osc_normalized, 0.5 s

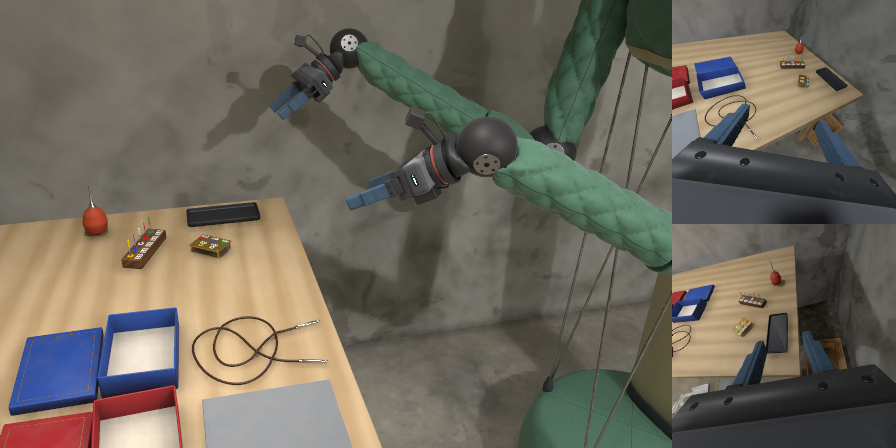R 808 -416 217, 81 9 -58, 8 -100 -3, 51. L 779 76 225, 70 -52 -49, -64 -76 -11, 92. Camera 1116 984 672, -27 -85 -46, -95 30 0

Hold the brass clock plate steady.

[0.584, 0.363, -0.190, -0.015, -0.033, -0.026, 0.56, 0.367, -0.545, -0.284, -0.025, 0.059, -0.006, -0.51]
